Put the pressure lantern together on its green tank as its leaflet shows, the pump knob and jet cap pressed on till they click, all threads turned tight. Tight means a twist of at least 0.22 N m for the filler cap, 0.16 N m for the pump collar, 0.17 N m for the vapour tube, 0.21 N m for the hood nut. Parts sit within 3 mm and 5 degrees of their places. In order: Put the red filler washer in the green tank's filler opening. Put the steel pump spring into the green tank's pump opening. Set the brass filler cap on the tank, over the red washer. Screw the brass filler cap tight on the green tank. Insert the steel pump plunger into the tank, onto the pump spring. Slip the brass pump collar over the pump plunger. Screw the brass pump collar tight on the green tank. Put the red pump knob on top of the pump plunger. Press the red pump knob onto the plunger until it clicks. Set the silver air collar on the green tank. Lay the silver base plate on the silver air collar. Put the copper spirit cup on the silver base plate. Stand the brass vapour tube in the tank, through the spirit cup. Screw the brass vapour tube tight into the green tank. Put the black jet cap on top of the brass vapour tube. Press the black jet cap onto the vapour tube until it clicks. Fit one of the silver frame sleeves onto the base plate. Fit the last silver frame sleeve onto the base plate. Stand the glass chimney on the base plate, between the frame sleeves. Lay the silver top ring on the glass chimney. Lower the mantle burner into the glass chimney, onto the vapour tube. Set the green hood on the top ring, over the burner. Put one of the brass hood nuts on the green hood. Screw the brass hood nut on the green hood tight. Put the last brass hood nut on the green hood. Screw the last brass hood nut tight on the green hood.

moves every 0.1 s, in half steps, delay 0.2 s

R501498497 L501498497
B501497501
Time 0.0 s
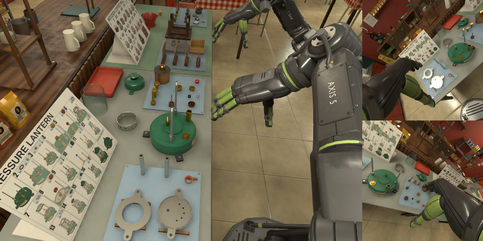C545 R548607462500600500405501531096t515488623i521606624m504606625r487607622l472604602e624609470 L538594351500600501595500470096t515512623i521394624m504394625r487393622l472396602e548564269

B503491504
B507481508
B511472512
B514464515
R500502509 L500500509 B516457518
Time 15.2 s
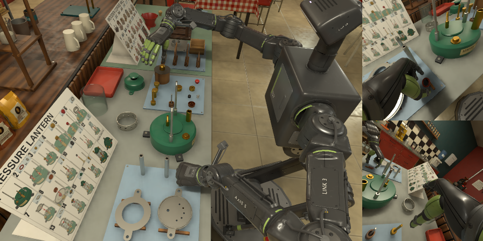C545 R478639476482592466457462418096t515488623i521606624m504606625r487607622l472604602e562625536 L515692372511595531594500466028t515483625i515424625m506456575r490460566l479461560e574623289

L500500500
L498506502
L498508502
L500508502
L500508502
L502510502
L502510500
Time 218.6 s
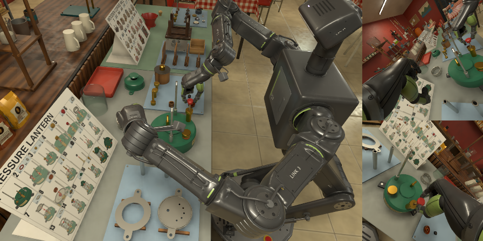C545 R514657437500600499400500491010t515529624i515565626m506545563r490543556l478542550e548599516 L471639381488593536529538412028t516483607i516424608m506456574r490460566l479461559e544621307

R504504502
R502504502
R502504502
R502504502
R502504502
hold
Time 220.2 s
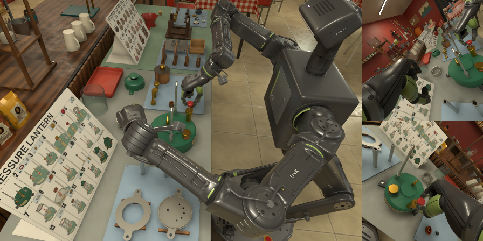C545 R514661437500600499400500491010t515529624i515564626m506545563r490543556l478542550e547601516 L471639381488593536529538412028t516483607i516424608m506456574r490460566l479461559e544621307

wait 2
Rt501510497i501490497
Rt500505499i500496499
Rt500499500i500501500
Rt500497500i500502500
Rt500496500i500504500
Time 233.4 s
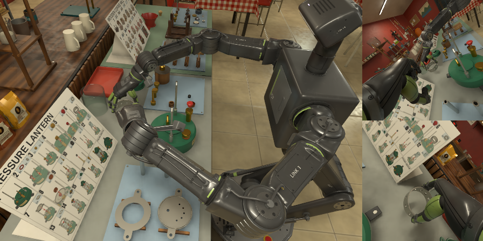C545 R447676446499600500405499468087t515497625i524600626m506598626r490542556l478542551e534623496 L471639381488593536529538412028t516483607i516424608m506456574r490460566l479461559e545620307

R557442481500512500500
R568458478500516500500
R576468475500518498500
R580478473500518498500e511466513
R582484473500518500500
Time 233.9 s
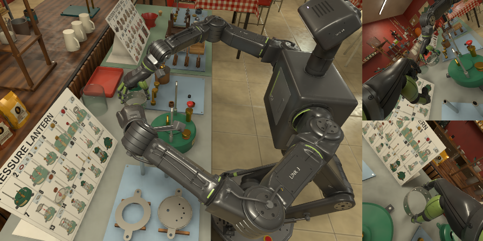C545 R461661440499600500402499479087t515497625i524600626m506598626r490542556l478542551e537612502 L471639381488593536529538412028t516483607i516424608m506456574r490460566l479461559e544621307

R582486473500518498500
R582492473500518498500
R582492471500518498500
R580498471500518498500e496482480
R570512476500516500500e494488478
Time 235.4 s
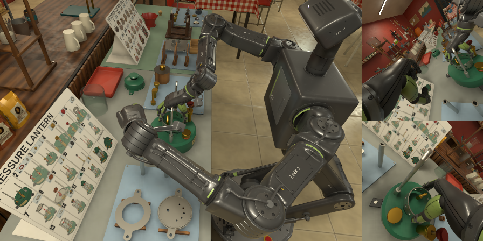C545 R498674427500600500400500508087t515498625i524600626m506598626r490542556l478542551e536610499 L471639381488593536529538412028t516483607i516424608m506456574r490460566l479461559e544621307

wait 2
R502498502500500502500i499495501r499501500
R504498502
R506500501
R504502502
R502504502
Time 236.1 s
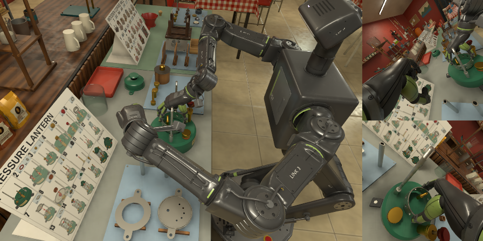C545 R498674427499600500400499508086t515497625i523599626m506598626r490543556l478542551e536610499 L471639381488593536529538412028t516483607i516424608m506456574r490460566l479461559e544621307

R502502502
R502502502
R502502502
R502502502
R502502502
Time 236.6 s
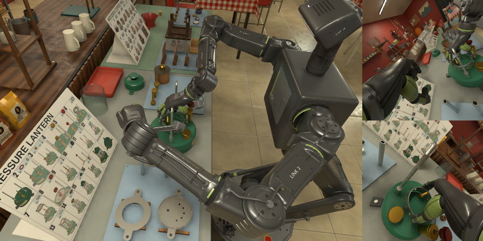C545 R499676427499600500400499508086t515497625i523599626m506598626r489543556l478542551e536611499 L471639381488593536529538412028t516483607i516424608m506456574r490460566l479461559e544621307

R502504502
R502504502
R502502502
R502502502
R502502502
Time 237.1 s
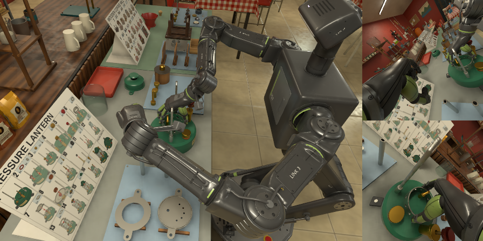C545 R499677427499600500400499508086t515497625i523599626m506598626r489543556l478542551e536612499 L471639381488593536529538412028t516483607i516424608m506456574r490460566l479461559e544621307

R502502502
hold
R502502502
hold
R502498502
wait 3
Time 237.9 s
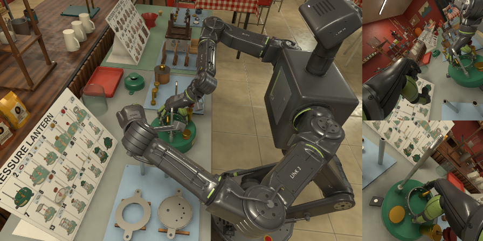C545 R498678427500600500400499508086t515497625i523599626m506598626r489543556l478542551e536613499 L471639381488593536529538412028t516483607i516424608m506456574r490460566l479461559e544621307

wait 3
Lt501501503i499497504
Lt502508512i498489513
Lt502518516i498479515
Lt499525512i500478510
Lt498520504i501488503
Lt499510500i501493500
Lt499504499
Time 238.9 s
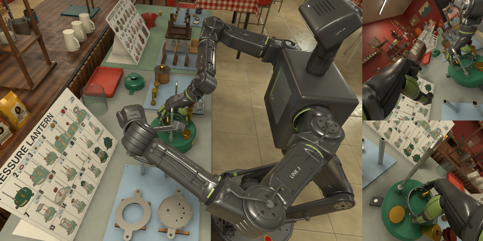C545 R498678427499600500400499508086t515497625i523599626m506598626r489543556l478542551e536613499 L471639381488593536529538412058t517501624i514401624m506456574r490460566l479461559e544621307

hold
Rt499510501i500496501m501494500
Rt500504500i500499500m500498500
Rt500499500i500501500m500501500
Rt500497500i500503499m500503500
Rt500496500i500503499m500505500
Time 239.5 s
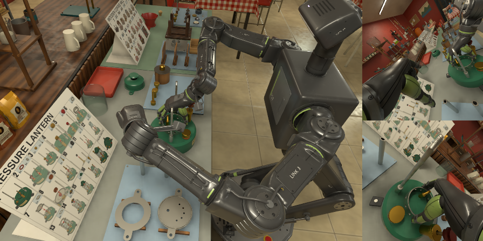C545 R498678427499600500400499508087t515497625i524599626m506598625r489543556l478542551e536613499 L471639381488593536529538412071t515512623i515395624m506456574r490460566l479461559e544621307

Rt500493499i500503499m500507500r500500503l500499501
Rt500494498i500506498r500499504l501498505
Rt500496499i500506498r500498507l500499504
Ri500503499r500499504l501498504
Rr500500503l501499504
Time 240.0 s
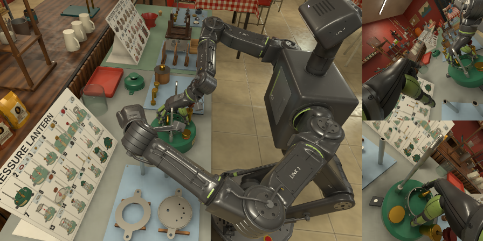C545 R498678427499600500400499508096t515490624i524602626m506605626r489543558l478541552e536613499 L471639381488593536529538412071t515512623i515395624m506456574r490460566l479461559e544621307

Rr500500502l501499504
Rr500500502l500500502
R502496502l500500501
R502488502r500499501
R502478502
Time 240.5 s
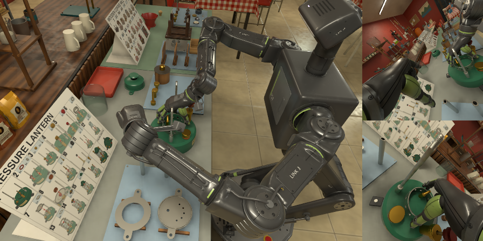C545 R498678427499600500400499508096t515488623i524606624m506606625r490541564l479539559e536613499 L471639381488593536529538412071t515512623i515395624m506456574r490460566l479461559e544621307

R502478502r500499501
R502484502
hold
hold
hold
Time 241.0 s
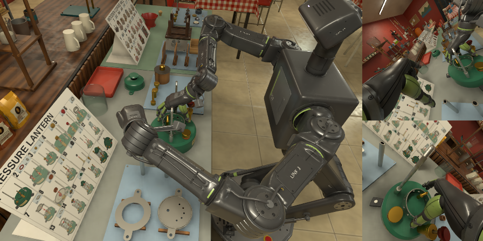C545 R499674427499600500400499508096t515488623i524606624m506606625r490540566l478539559e536611500 L471639381488593536529538412071t515512623i515395624m506456574r490460566l479461559e544621307

Rm500499500
Ri498500500m499486500
Ri495500500m499460489
Ri493500500m500445466
Ri494500500m501457453
Rm502480464
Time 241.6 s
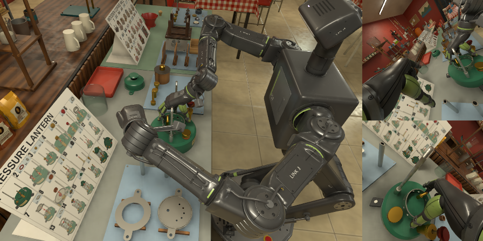C545 R499674427499600500400499508088t515488623i520606624m505575619r490540566l478539559e536611500 L471639381488593536529538412071t515512623i515395624m506456574r490460566l479461559e544621307

Rm501495483
Rm500499494
hold
hold
hold
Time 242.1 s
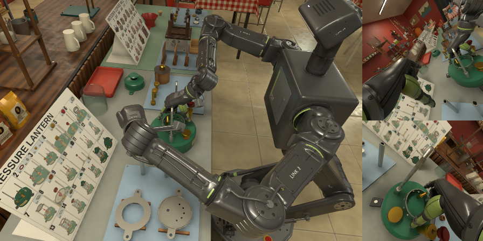C545 R499674427499600500400499508072t515488623i516606624m506544574r490540566l478539559e536611500 L471639381488593536529538412071t515512623i515395624m506456574r490460566l479461559e544621307

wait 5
R502462500t500502501i499496501 L514520477501488494500t500498501i500502501
R502426498498500502500t500512502i499482502 L528542449501474486500t500488501i500512501
R505406488496500502500t500512501e510452495 L535552435502470482500t500489501
R508404475496500500500t500513500i500487500e509448487 L535552435502468482500t500487500i500512500
R507410459492502501500t500507500i500490500 L535556435502468480500t500488500i500512500
R507422443490502501500i500489500 L533556435502468480500t500487500i500513500
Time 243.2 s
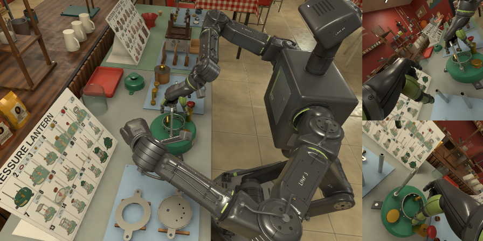C545 R499661425498600499400498508056t515496624i515590626m506544574r490540566l478539559e538604500 L475647372491593535546535418056t515502624i515406625m506456574r490460566l479461559e553623300

R510440427486502501500t500504499i500488500 L533556435500468480500t500487500i500512500
R513458415484502501500t500510500i500495500 L533554435500468482500t500489500i500505500
R512474409482504502500t500511500i500496500e490492431 L535556435502468482500t500497500i500505500
R512486405482504502500t500509500e492496426 L535554435502468482500t500498500
R514496402480502502500t500499500e492506426 L535554435500468480500t500498500i500503500
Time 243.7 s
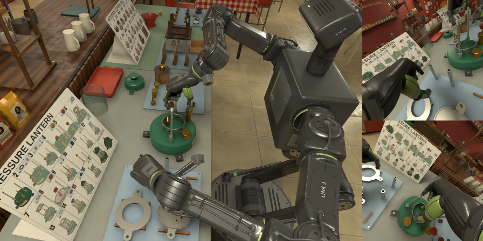C545 R500642407498599488401499510037t515508625i515575626m506544574r490540566l478539559e537596487 L484663353498593536574526438029t515484624i515423625m506456574r490460566l479461559e571626290

R514504404480502502500t501502499i501494499m500500499r500500499e494514426 L535554435500468480500t500497500i500504500m500500499
R512514407480504504500t500504500i500499500m500500501r501500500e496520426 L533554437502468482500i500501500m499500500
R512526409482504504500i500501500m500500501e498526426 L531552437500470482500t500496499i500504499m500500499r500500499
R511542417484502501500t500501500i500501500r500500501e498534432 L527546445501474484500t500499500i500499500m500500501r500501500
R510560429486502501500t500503500i500501500e499542442 L524538454501478486500r500500501
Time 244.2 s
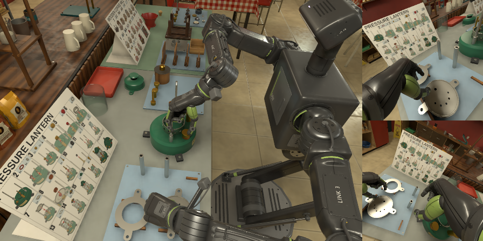C545 R503642379495596471401499514026t515516624i515571625m506543574r490540565l478539559e535598467 L493679335503592538593511465023t515480624i515428625m506456574r490460566l479461559e585625286

R508578447488502503500e496556454 L519526466499482490500r500500501
R505590465490500503500e491582469 L514518479499488494500
R504594482e492604479 L509510491500494496500
R503596494e497614488 L504502498e500502500
R502588498498500500500e503600492
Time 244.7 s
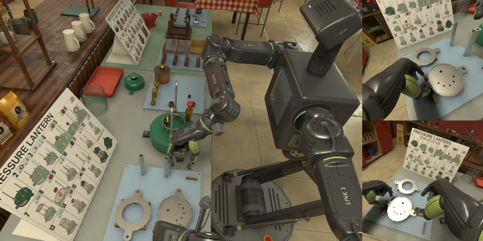C545 R505658361494592461401500515024t515520625i515573625m506544575r490540566l479539559e534612453 L499689323506591540599501483023t515479624i515427625m506457575r490460566l479461559e590625285

R502578500e509584493
R502566502e512574495 L502498502
R502550502e512558497
R502536504e512546495
R502522502e510532497
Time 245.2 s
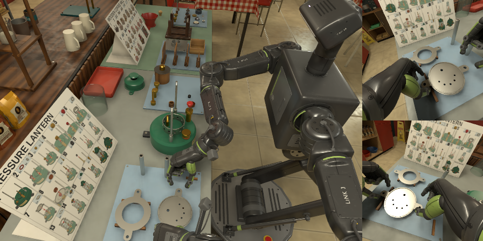C545 R505683359494591460401500515023t515520625i515573625m506544575r490540566l479539559e534638452 L499690322507591540599499485023t515479624i515427625m506457575r490460567l479461559e591625285

R500510502e508522495
R502502502e506516496
hold
R502498502
hold
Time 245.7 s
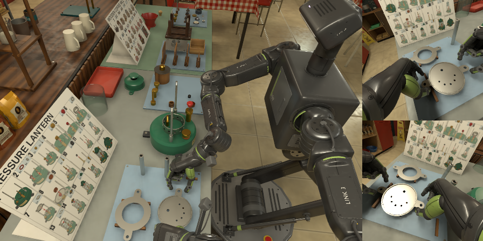C545 R505691359494591460401500515023t515520625i515573625m506544575r490540566l479539559e537647452 L499690322507591540599499485023t515479624i515427625m506457575r490460567l479461559e591625285

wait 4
L502496506
hold
hold
hold
R502500502
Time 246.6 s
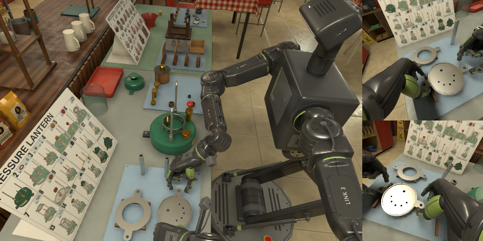C545 R505691359494591460401500515023t515520625i515573625m506544575r490540566l479539559e537647452 L499690323507591540599499484023t515479624i515427625m506457575r490460567l479461559e591625285

R502504502
R502506502
R502508502
R502508502
R502506502
R502506502
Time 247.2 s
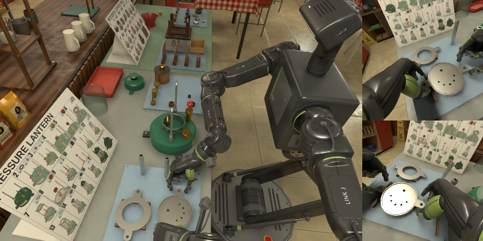C545 R505692359494591460401500515023t515520625i515573625m506544575r490540566l479539559e537648452 L499690323507591540599499485023t515479624i515427625m506457575r490460567l479461559e591625285

R502508502
R502508502
R502508502
R502508502
R500508502
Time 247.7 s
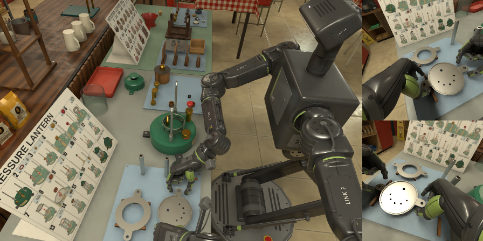C545 R505695359494591460401500515023t515520625i515573625m506544575r490540566l479539559e537649452 L499690323507591540599499485023t515479624i515427625m506457575r490460567l479461559e591625285

R500506502
R502502502
R502500502e508514495
R502502502e510520495
Re508516495
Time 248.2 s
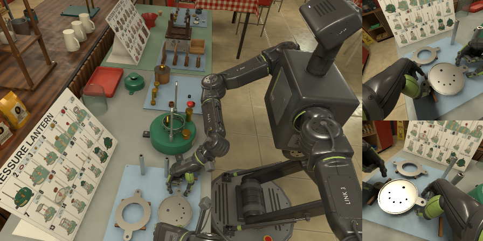C545 R505697359494591460401500515023t515520625i515573625m506544575r490540566l479539559e538651452 L499690323507591540599499485023t515479624i515427625m506457575r490460567l479461559e591625285

R502502502
R502502502
R502502502
R502498502
hold
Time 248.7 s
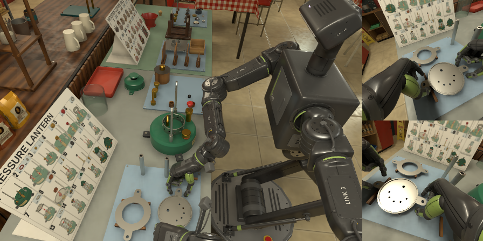C545 R505698359494591460401500515023t515521625i515573625m506544575r490540566l479539559e539654452 L499690323507591540599499484023t515479624i515427625m506457575r490460567l479461559e591625285

Rt499499500
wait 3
R502492502
R502490502
R502492500
hold
R502496502
hold
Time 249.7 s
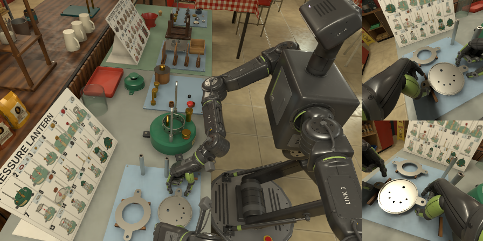C545 R505697359494591460401500515023t515520625i515573625m506544575r490540566l479539559e539654452 L499690323507591540599499485023t515479624i515427625m506457575r490460567l479461559e591625285

Rt500507500i500494500
Rt500513500i500488500
Rt500513500i500488500
Rt500502499i500497499
Rt501505498i501495498m500500498r500500498l500500499
Rt501511496i501489496m500500497r500500497l501500497
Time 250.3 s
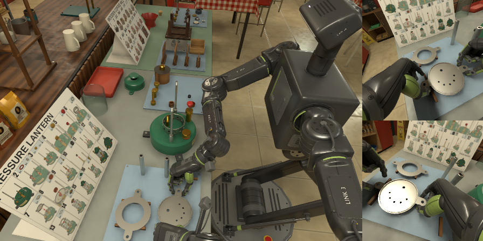C545 R505697359494591460401500515009t515530625i515564626m506544575r490540566l479539559e539654452 L499690323507591540599499485023t515479624i515427625m506457575r490460567l479461559e591625285

Rt502514496i502488496m500500497r500500497
Rt501513496m500500497r500500497l501501497
Ri502488496m500500497r500500497
Rm500500497r500500497l501501498
Rm500500497r500500497l500500498
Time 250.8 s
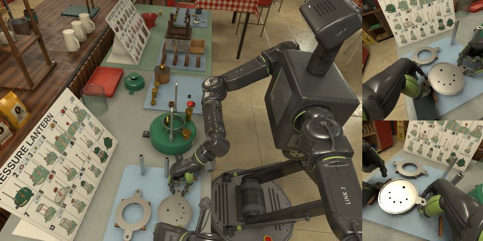C545 R505697359494591460401500515008t515531624i516563625m506544571r490540563l479539556e539654452 L499690323507591540599499485023t515479624i515427625m506457575r490460567l479461559e591625285

hold
R502496496m500500497r500501497l500500498
R501496490
R501498486m500500497l500501499
R501498486
R501496488m500501498r499501499l500501499
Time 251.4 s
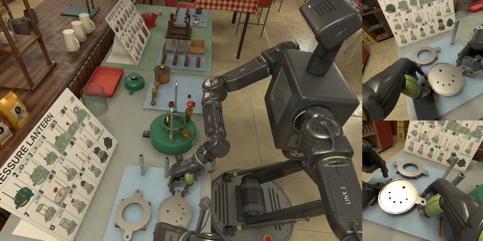C545 R505697358494591460401500515008t515531624i515563625m506544566r490541558l479540552e540654451 L499690323507591540599499485023t515479624i515427625m506457575r490460567l479461559e591625285

R501496492
R502498496
R500498500r500502499l500501500
hold
hold
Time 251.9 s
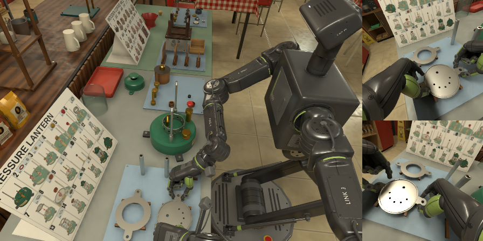C545 R505697355494591460401500515008t515531624i515563625m506545563r490542557l478541551e541653447 L499690323507591540599499485023t515479624i515427625m506457575r490460567l479461559e591625285

Rt501509498i501491498
Rt500503499i500497499
Rt500499500i500501500r500499500
Rt500497500i500503500
Rt500495500i500505500
Rt500491500i500508500m500498503r500500503l500500502
Rt500493500m500498507r500499504l501498505
Rm500499509r500498507l501497504
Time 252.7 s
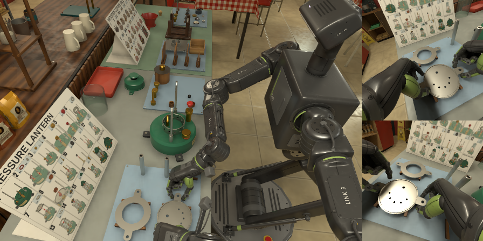C545 R505697355494591460401500515015t515526624i515568625m506545563r490542556l478542551e541653447 L499690323507591540599499485023t515479624i515427625m506457575r490460567l479461559e591625285

Rl501498504
Rm500501504r500499505l500500503
Rr500500502l500500503
Rr500500502
hold
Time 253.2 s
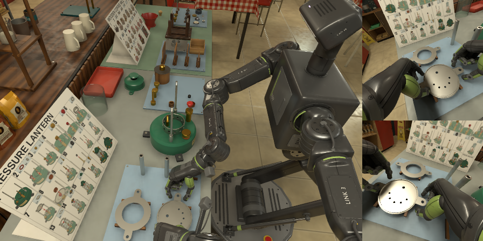C545 R505697355494591460401500515023t514521624i515573625m507543573r490540564l479539557e541653447 L499690323507591540599499485023t515479624i515427625m506457575r490460567l479461559e591625285

R502494502 L502498500
R502478502 L501496492
R502464502 L501494484
R504466502 L501494484
R504476502 L503496488
R502486502m500500501
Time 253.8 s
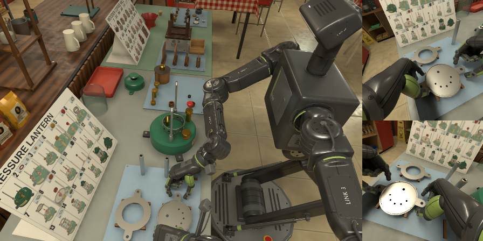C545 R505693355494591460401500515023t514521624i515573625m507544574r490540566l478539559e540652447 L499690321507591540599499485023t515479624i515427625m506457575r490460567l479461559e591625285

L502498500
hold
hold
L502496502500498502500
hold
R502496502
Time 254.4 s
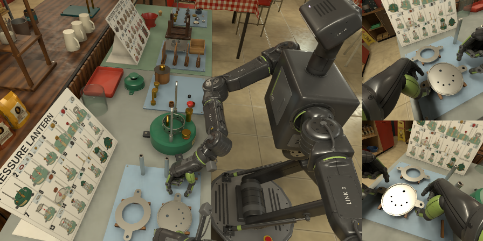C545 R505690355494591460401500515023t514521624i515573625m507544574r490540566l478539559e540651447 L499690319507591540599499485023t515479624i515427625m506457575r490460567l479461559e591624285

hold
hold
hold
R500500502 L502500502
R500504502500498500500 L502504502
R500508500 L502506502
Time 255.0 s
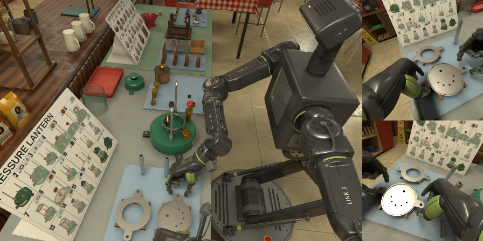C545 R505690355494591460401500515023t514521624i515573625m507544574r490540566l478539559e540651447 L499689319506591540599500485023t515479624i515427625m506457575r490460567l479461559e592624285

R500508502502498500500 L502506500
R502508502 L502506500500498500500
R502508502 L502506500
R502508502e500498498 L502506502
R500508502 L502506502
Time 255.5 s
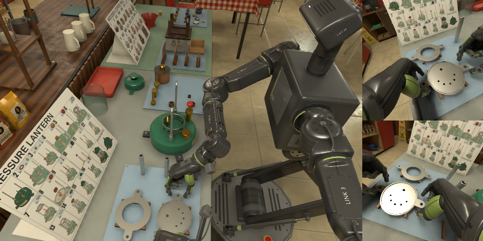C545 R505693355495592461401500514023t514521624i515573625m507544574r490540566l478539559e540652447 L499692318506591541599500486023t515479624i515427625m506457575r490460567l479461559e591625285

R500506502 L502508502
R502506502 L502508502
R502508502 L502506502
R502508502 L502506502
R502506502 L502506504
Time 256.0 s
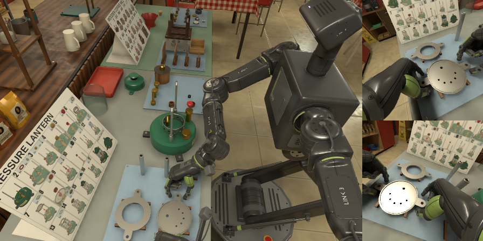C545 R504696355495592460401500514023t514521624i515573625m507544574r490540566l478539559e540652447 L499695318506591540599500486023t515479624i515427625m506457575r490460567l479461559e590625285

L502504504
hold
L502500502
L502500502
L502502502
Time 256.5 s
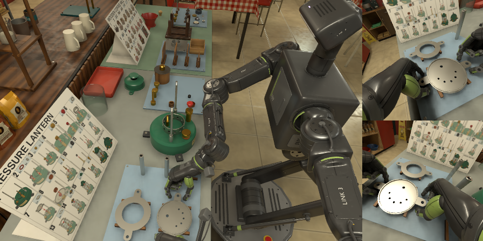C545 R504697355495592460401500514023t514521624i515573625m507544574r490540566l478539559e540653447 L499697318506591541599500486023t515479624i515427625m506457575r490460567l479461559e590625285

hold
L502496502
Lt499500500
Li499500500
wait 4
R502500502
R502500502498500500500
